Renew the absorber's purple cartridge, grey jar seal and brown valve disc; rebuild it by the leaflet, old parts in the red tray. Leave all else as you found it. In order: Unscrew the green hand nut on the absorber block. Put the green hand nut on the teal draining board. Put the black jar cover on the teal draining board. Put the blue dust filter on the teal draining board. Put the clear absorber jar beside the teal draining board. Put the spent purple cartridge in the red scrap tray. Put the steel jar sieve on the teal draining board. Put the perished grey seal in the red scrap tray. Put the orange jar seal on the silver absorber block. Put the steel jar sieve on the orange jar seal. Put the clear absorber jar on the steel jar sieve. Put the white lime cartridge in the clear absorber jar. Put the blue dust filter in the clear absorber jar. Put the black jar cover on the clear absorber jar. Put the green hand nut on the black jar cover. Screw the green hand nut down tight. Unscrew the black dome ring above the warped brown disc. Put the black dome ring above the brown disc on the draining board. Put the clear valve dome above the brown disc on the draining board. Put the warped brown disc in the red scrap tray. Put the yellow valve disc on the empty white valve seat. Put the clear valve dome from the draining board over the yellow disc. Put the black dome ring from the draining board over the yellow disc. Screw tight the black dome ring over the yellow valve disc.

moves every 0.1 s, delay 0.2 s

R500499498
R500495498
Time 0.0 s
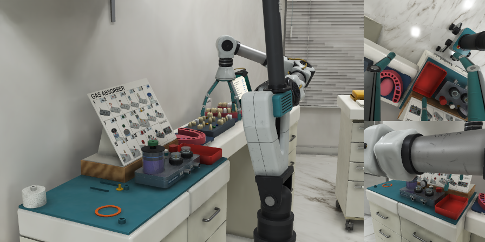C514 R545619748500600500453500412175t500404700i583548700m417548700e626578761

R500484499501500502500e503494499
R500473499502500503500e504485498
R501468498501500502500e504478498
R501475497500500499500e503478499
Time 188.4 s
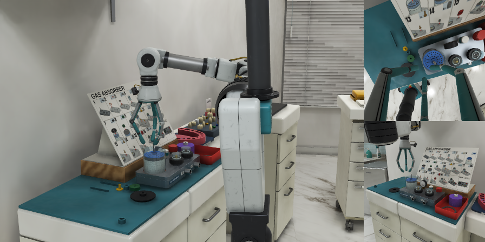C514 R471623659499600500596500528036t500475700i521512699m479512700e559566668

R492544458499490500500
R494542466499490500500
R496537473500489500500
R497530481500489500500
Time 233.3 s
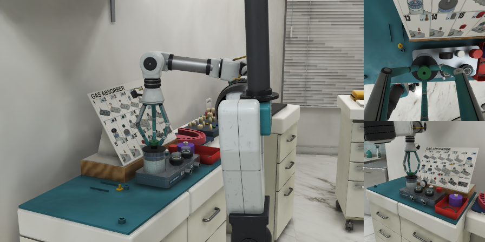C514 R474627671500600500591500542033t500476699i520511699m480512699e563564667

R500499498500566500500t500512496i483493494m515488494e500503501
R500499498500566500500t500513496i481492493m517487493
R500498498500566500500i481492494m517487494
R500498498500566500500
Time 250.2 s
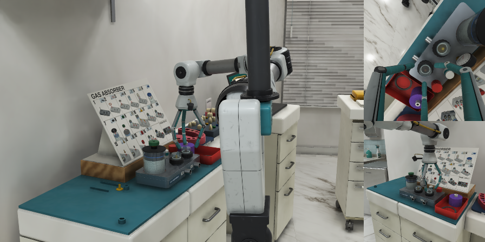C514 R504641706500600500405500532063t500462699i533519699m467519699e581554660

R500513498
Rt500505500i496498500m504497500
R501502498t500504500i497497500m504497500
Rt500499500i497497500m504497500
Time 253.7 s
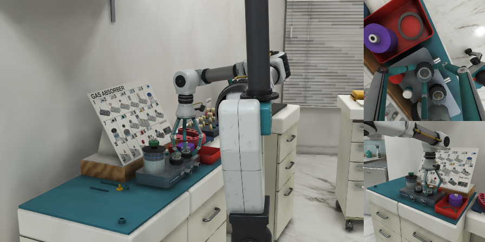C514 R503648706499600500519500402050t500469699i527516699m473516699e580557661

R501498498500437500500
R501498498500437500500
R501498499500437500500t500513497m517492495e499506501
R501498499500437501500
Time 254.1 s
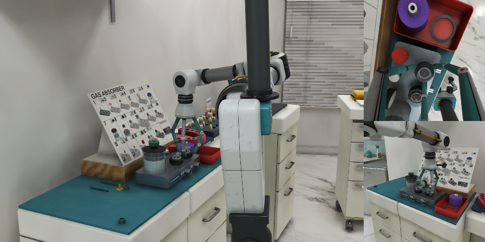C514 R503648706500600500583500444050t500469699i528516699m473516699e580558661

R501498499500437501500
R501498499500437500500
R501498498500436500500
R501498499500436500500e497505502
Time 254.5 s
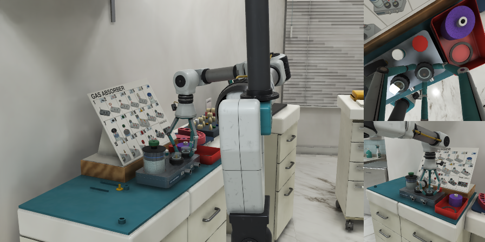C514 R503648706500600500598500520050t500469699i528516699m473516699e580559661

R501498499500437500500
R501498499500437500500
R501498498500437500500i483490495m516491496
R501498498500437500500
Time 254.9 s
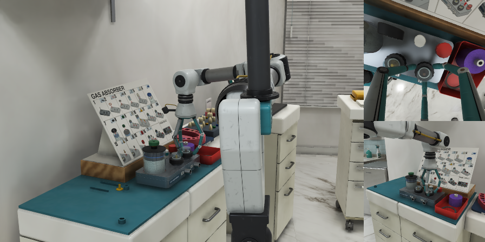C514 R503648706500600500555500584050t500469699i528516699m474516699e580560661

R501498498500437500500t500510498i487492497m512493497e498504501
R501498499500437500500t500503499i496497499m504497499
R501498499500440500500t500499500i500499500m499500500
R501498499500458500500t500498500i501500500
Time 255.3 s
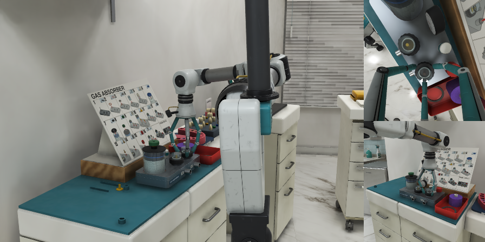C514 R503648706500600500480500598050t500469699i528517699m473516699e580560661

Rt500498500i502500500m499501500
Rt500498500i502500500m498501500
R500498498500499500500t500498500i502500500m498502500
Rt500499500m499501500
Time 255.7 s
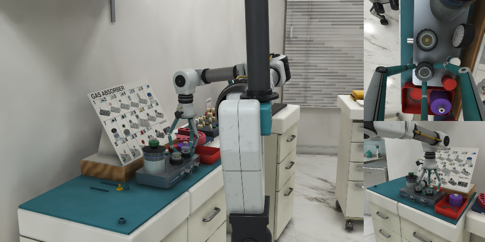C514 R503648706500600500438500578055t500466699i530518699m471517699e580560661

R500499498500504500500t500499500m499501500
R500499498500523500500t500499501m498501500
R500499498500544500500e497504502
R501498499500559500500
R501498499500564500500t500499500m499500500
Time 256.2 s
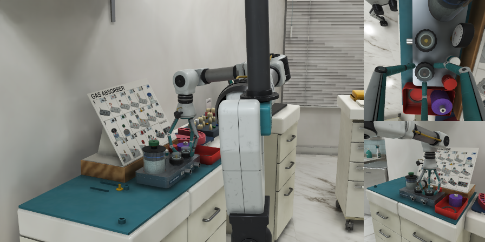C514 R503648706500600500445500583059t500464699i531518699m470518699e580560661

R501499498500565500500
R500499498500565500500e497500501
R500498498500565500500
R501498499501565500500
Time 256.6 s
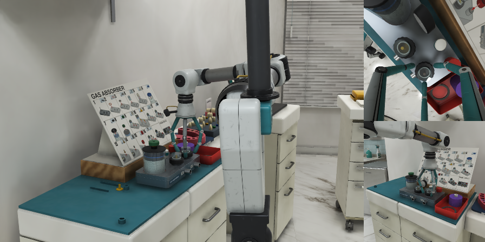C514 R503648706500600500517500599060t500463699i531518699m468519699e580560662

R501498499501565500500e498501501
R501498499500565500500
R501498499500565500500
R501499499500565500500
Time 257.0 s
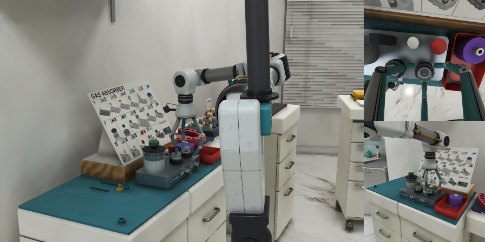C514 R503648706500600500583500555061t500463699i531518699m468519699e580559661

R501499498500565500500e499503501
R501498498500566500500
R500498498500566500500
R501499498500565499500
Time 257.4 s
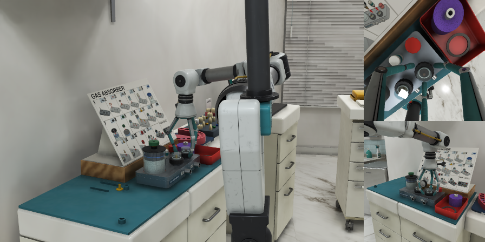C514 R503648706500600500597500478061t500463699i531518699m468519699e580558661

R500499498500565499500
R501498499500565500500e498501501
R501498499500565500500
R501498499500565500500
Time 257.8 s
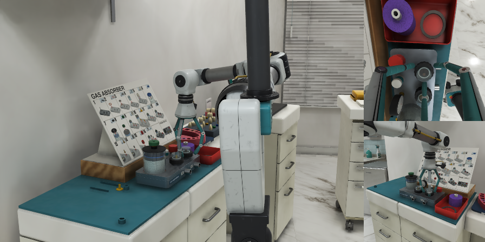C514 R503648706500600500550500414061t500463699i531518699m468519699e580558661

R500498498500565500500
R500498499501566500500e498501501
R501499499500566500500
R501499499500565500500
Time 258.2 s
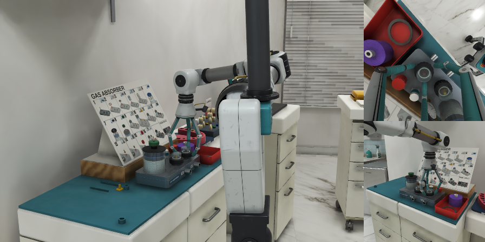C514 R503648706499600500472500404061t500463699i531518699m468519699e580557661

R501499498500565500500
R500498498500565499500t500503500i498499500m502499500
R500498498500565500500t500505500i496498500m504498500e496502502
R500498499500562500500t500505500
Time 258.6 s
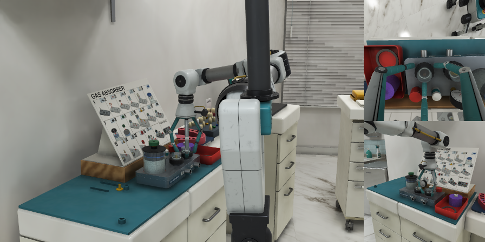C514 R503648706500600500411500455061t500463699i531518699m468519699e580556661

R501499499500543500500t500505500i496498500m504498500
Rt500501500i499500500m500499500
R501498498500506500500t500505499i492496499m506495499
Rt500510497i485492496m513491496
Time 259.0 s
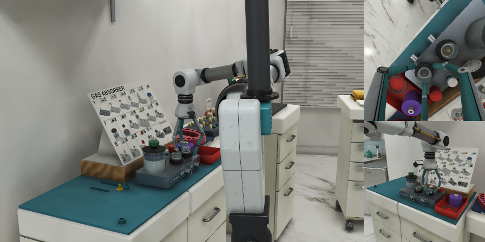C514 R503648706500600500404500527053t500468700i529516699m471518699e579556661

Rt500514496i481490495m518489495
R500498499500496500500
R500498499500477500500
R500498499500456500500
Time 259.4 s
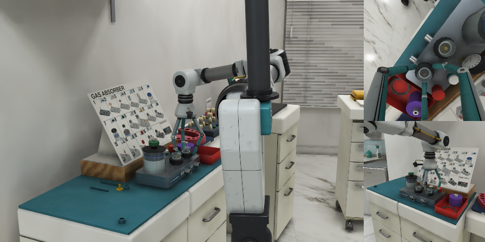C514 R503648706500600500405500532051t500469699i528516699m472517699e579556661

R501498499500441500500m518491495e499505501
R501498499500436501500
R500498498500434500500
R500498498500434500500
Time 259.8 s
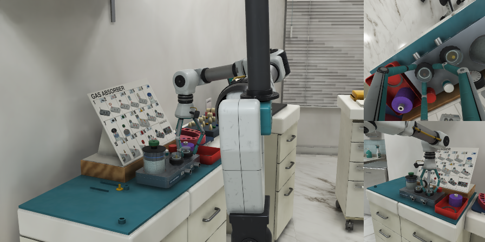C514 R503648706500600500401500488050t500469699i527516699m472516699e579556661

R500498498500434500500e498506502
R500498498500434500500i483489495m518493496
R500498498500434500500
R500498498500434500500
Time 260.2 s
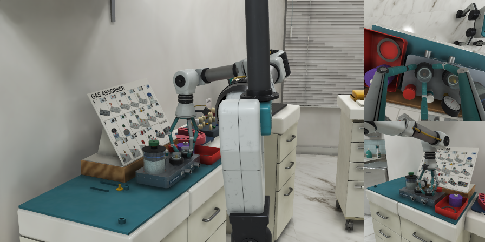C514 R503648706500600500441500419050t500469699i527516699m472516699e580557661

R500498498500434500500e499506501
R501498497500434501500
R501498497500434501500
R501498497500434500500
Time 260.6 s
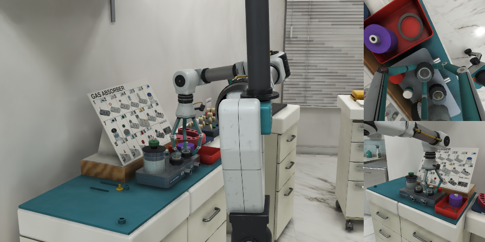C514 R503648707500600500519500402050t500469699i528515699m472516699e580558661

R501498498500434500500i482491495
R501498498500434500500e497506502
R501498498500435500500
R501498498500435500500
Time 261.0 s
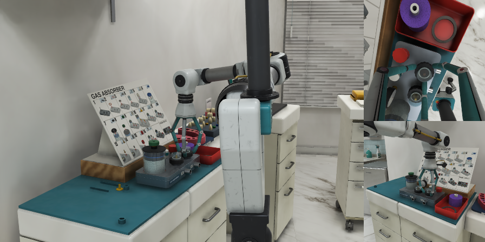C514 R503648706500600500585500447050t500469699i528515699m473516699e580558661

R501498498500434500500
R501498498500434500500
R501498498500434500500e498504501
R502498498500434500500
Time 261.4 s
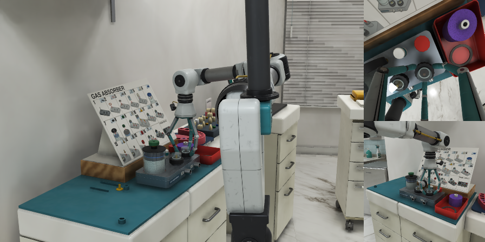C514 R503648706500600500597500526050t500469699i528515699m473517699e580559661

R502498498499434500500
R501498498499434500500
R501498499499435500500e499506501
R501498499500435500500t500509499i485493497m512493497
